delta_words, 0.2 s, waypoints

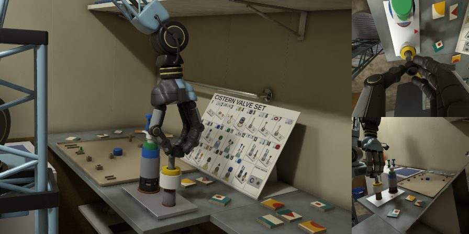R 19 261 947, 14 99 -8, 91 -9 41, 30, tips 0 -24 176, 30 14 176, 0 29 179, -30 15 176. Base. Camera 447, 1 19 98, 100 -6 0

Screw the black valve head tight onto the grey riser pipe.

R left 9 down 1 away 8 tipaway 1 tipright 2 close 15t500511497i500501500m500482495r500500500 B500500500
